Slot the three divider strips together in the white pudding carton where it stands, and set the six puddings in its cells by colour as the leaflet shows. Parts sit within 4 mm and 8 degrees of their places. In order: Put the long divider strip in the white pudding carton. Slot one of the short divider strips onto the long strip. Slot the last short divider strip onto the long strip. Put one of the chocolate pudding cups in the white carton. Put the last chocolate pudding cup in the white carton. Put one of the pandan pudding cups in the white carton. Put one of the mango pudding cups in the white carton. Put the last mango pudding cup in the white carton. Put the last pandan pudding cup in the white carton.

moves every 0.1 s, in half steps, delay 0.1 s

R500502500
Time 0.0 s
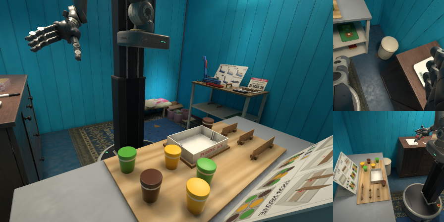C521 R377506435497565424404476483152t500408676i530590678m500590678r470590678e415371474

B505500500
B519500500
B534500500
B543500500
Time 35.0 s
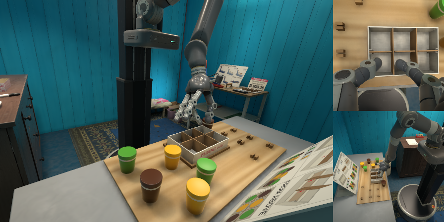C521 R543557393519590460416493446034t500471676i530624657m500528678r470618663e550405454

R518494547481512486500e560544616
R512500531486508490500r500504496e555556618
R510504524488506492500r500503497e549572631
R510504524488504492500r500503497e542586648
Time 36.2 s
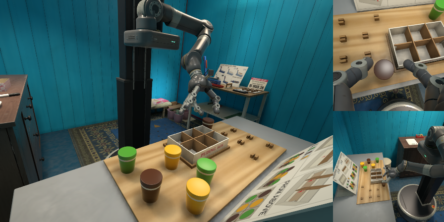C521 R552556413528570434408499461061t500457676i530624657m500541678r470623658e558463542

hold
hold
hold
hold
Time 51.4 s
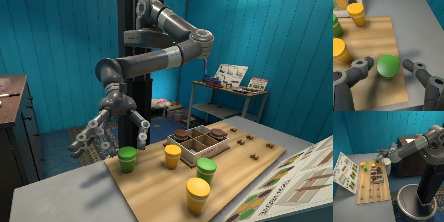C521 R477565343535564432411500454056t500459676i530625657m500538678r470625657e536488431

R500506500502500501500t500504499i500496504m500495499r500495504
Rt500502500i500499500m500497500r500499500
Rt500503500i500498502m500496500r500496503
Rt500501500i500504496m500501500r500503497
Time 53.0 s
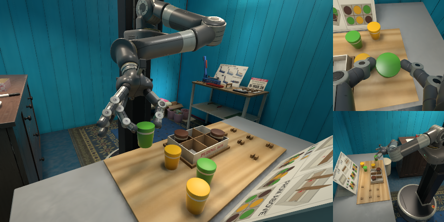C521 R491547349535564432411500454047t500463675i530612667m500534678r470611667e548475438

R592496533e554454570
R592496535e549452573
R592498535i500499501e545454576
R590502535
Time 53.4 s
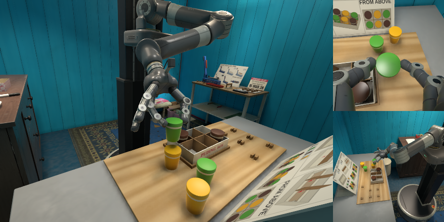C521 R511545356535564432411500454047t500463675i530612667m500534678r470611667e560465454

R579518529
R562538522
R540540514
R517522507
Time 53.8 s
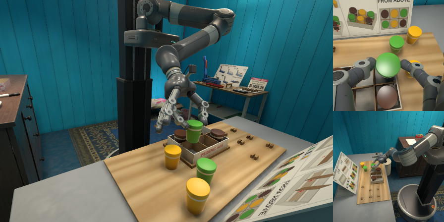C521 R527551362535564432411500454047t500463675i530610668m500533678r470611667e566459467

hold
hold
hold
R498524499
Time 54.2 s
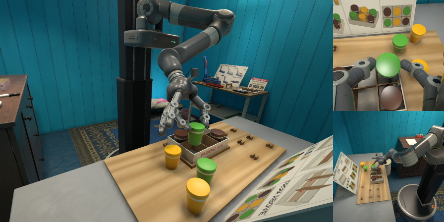C521 R528552363535564432411500454047t500463675i530610668m500533678r470611667e567460469

R498546499
R499550498
R501544498
R501534502
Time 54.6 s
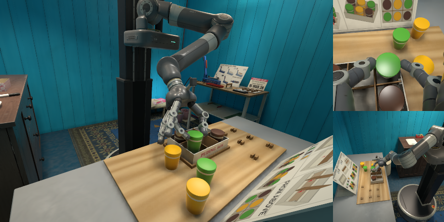C521 R528560362535564432411500454047t500463675i530610668m500533678r470611667e566465467

R499522502e498516506
R500514500
R500510500t500502500m500497500
R500508500t500501500m500499500
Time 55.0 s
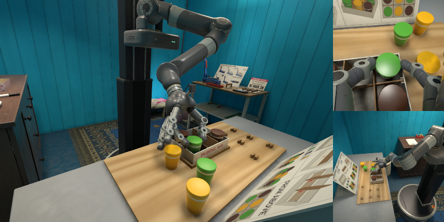C521 R528565363535564432411500454047t500463675i530610668m500533678r470611667e565469467

Rt500499500m500501500
Rt500498500m500502500
Rt500496500m500503500
Rm500503500
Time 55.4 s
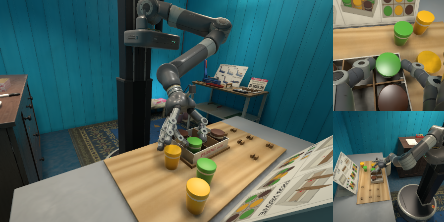C521 R528565363535564432411500454050t500462676i530610668m500535678r470611667e565470467

Ri500504497m500503500r500504497
R500496500i500509493r500509494
R498466493500502500500t500499500i500511492m500502500r500510493
R498434479500504500500t500497500i500509493m500503500r500509493
R496436451502510501500i500506495m500503500
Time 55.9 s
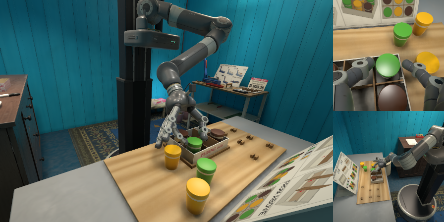C521 R528562362535564432411500454056t500459676i530618662m500538678r470619662e565467467

R491458424504516501500r500504497
R489486403504520501500i500503497
R489506397504522501500
R489514397503524503500
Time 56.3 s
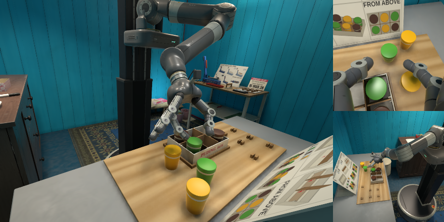C521 R526552347527566430407500464061t500457676i530622659m500541678r470625657e563455457

R489516395501524502500i500504496
R491518395502524501500
R491518404504522501500
R494510442502514501500
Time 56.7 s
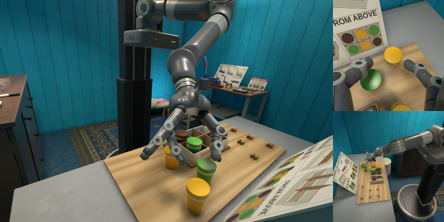C521 R524555324515568428402501481061t500457676i530622660m500541678r470625657e555452442

R499504483i500503497
hold
R502502501i500504496
R501508498
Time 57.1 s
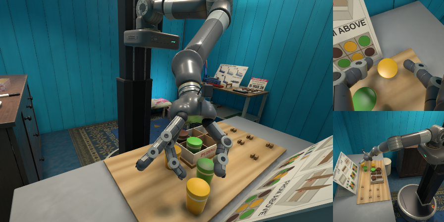C521 R523556316510568428401500487061t500457676i530621660m500541678r470625657e552451437

R500526500i500503497
R501544502t500504500m500496500
R500548500499500502500t500505500m500495500
R500540500i500504496
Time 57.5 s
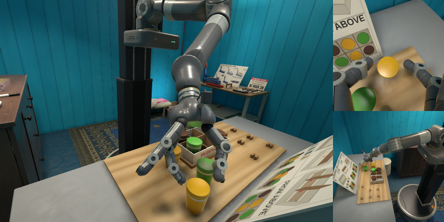C521 R523561316510568428401500487060t500457676i530621661m500540678r470625657e551455436

R499524502t500501500m500498500
Rt500503500i500502498m500495500r500497502
R500502500t500501500i500504496m500498500r500499500
Rt500503500i500502498m500496500r500496503
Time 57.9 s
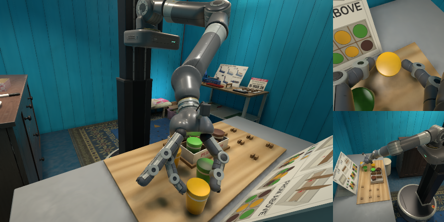C521 R523566316510568427401500487052t500461676i530620662m500536678r470624658e551460437

Rt500501500i500505496m500501500r500503498
Rt500504500i500506494m500496500
Rt500502500i500505495r500501499
Rt500502500i500501499m500495499r500496503
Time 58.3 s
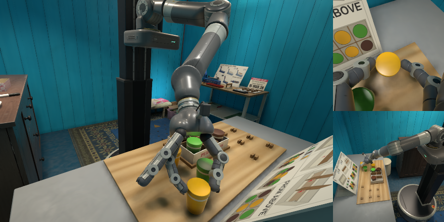C521 R523566316509568427401500487048t500463676i530620661m500534678r470625657e551460437

Rt500503500i500499501m500495499r500495505
R500496500i500499501r500497502
R500464500
R501428502500502500500t500503499i500499500r500498502
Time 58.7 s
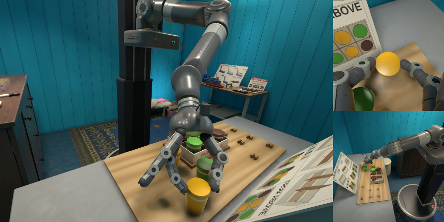C521 R523566316509568427401500487047t500463676i530618663m500533678r470618663e551460437

R508414517500506500500i500499501r500494504
R515420536500512500500
R522438559500520500500i500497502r500497502
R529460577502528501500i500499501r500498501e544438586
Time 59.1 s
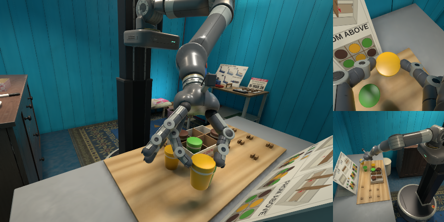C521 R524551318507568427401500490047t500463676i530617663m500533678r470614666e555444442

R536478590502532501500e547468601
R537488594500534500500e542478604
R536494596499536502500e531468599
R536494596499536502500e515452575
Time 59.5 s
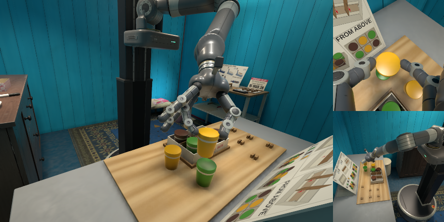C521 R531542338490568428401500514047t500463676i530616665m500533678r470610668e565436462

R537494594499534502500e500430550
R535496594500534500500e487420523
R534508589500532500500e480428503
R531526580502530501500e480450482
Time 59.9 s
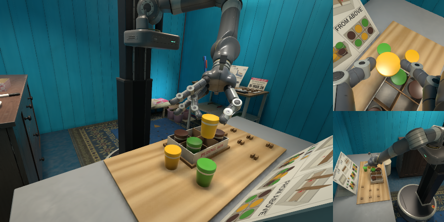C521 R538541359472568432408501538047t500463676i530616664m500533678r470610668e566424475

R524550555501522502500e491492472
R516564532502514501500e501522475
R504548516e501520482
R500518506500502500500e498502491
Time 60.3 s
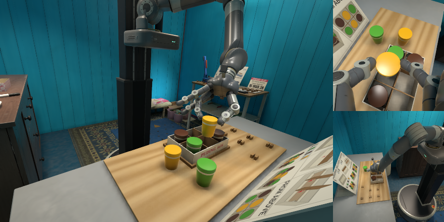C521 R543550372461568438415500553047t500463676i530616664m500533678r470610668e565423472

hold
R500502500
R501506498
R500524500
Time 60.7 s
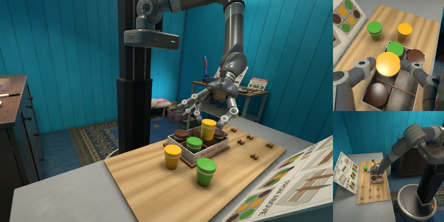C521 R543552373461568438416500554047t500463676i530616664m500533678r470610668e565424471

R500544500
R500550500
R500544500
R500534500
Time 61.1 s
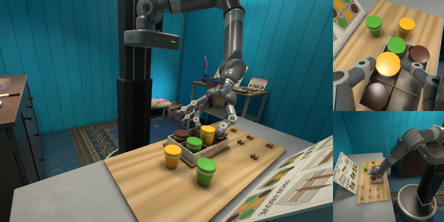C521 R543559373460568438416500554047t500463676i530616664m500533678r470610668e566430469

R499524502
R500514500
R500508500m500496499
R500506500t500501500m500499500
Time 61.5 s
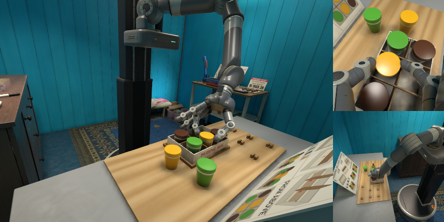C521 R543565373460568438416500554047t500463676i530616664m500533678r470610668e567435469

Rt500499500m500501500
Rt500498500m500502500
R500502500t500496500m500503500
Rt500495500m500504500
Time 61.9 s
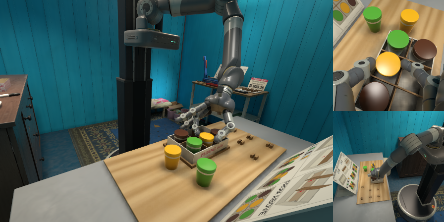C521 R543565373461568438416500554049t500462676i530616664m500535678r470610668e567436469

Rt500497500i500502498m500504500r500503498
Ri500505496r500509494
R496496499500498500500r500511492
R486468490500494500500r500509493
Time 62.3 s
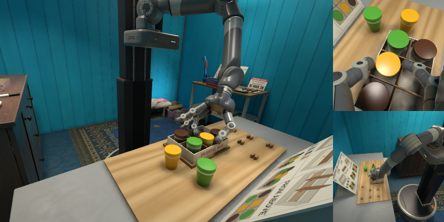C521 R543565373461568438416500554057t500459676i530616664m500539678r470614665e567436469

R471444479500490500500t500498500i500505495m500503500r500506495
R449456466498486501500i500504496
R434484456498482501500t500498500i500504496r500502498
R432500455498480501500i500503497
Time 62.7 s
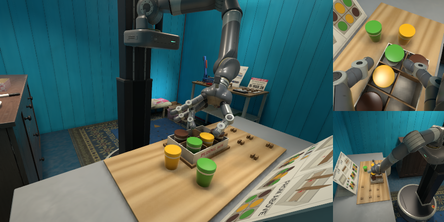C521 R536556368465567435412500548060t500458676i530620661m500541678r470623658e567432473

R437502459498480501500r500501499e517632572
R440500462496480501500e503632553
R436502454496478501500i500503497e490628526
R425504444496476501500i500506495e478624496
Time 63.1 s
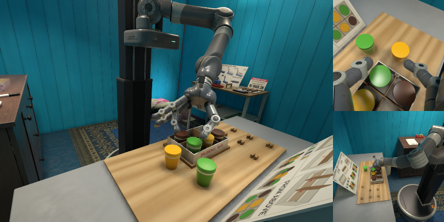C521 R522556359474566430406500535061t500457676i530619662m500541678r470624657e570457484

R436504454496480501500e478590483
R469502478i500505496e486544490
R492502498498496499500i500503497e498510501
hold
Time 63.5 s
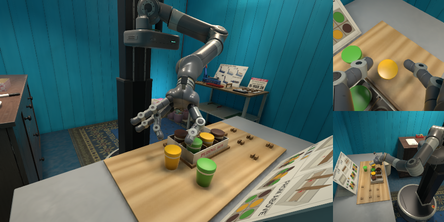C521 R511556350483565426402500522062t500457676i530623658m500542678r470625657e566476482

R498504499
hold
hold
R500524500
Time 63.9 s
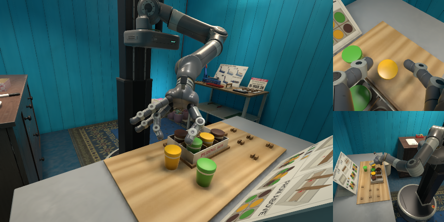C521 R511556350484564425402500521062t500457676i530625657m500542678r470625657e566476482

R500546500t500504500m500496500e493520496
R500550500t500505500m500495500e495512490
R500540500t500505500m500495500e497504489
R499524502t500501500e500496492
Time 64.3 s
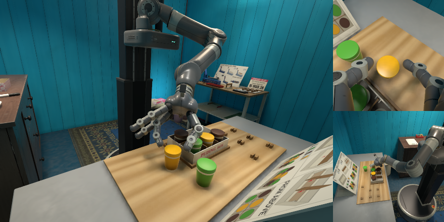C521 R511564350484564425402500521057t500459676i530625657m500539678r470625657e565480481

Rt500503500i500495504m500495499r500495504
R500502500t500502500i500500501m500497500r500500501
Rt500504499i500496503m500496499r500496503
Rt500504500i500503498m500497500r500503498
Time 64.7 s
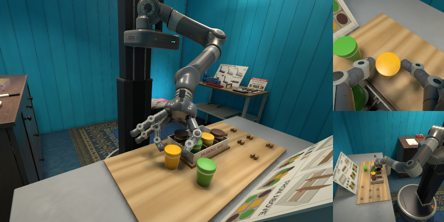C521 R511566350484564425402500521049t500462676i530622659m500534678r470623658e565480480

Rt500501500m500499500
Rt500502500i500498501m500496500r500498501
Ri500495504m500495499r500495504
Rt500503499i500495504r500495504
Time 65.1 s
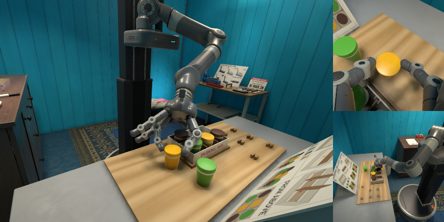C521 R511566350484564425402500521047t500463676i530621660m500533678r470621660e565480480

Ri500499501m500495499r500499501
R500496500
R501464502i500502498r500502498e508484515
R506428508e516460523
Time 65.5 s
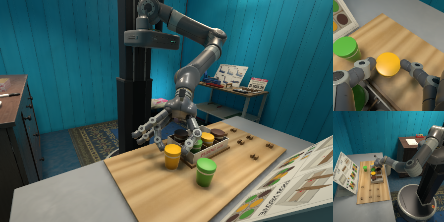C521 R511565350484565425402500521046t500463676i530616664m500533678r470617664e565479480

R515416525500498500500e522436531
R526424541t500503500i500497502r500496502e522426544
R536444561500496500500i500495503r500495504e518434566
R544462576499494502500
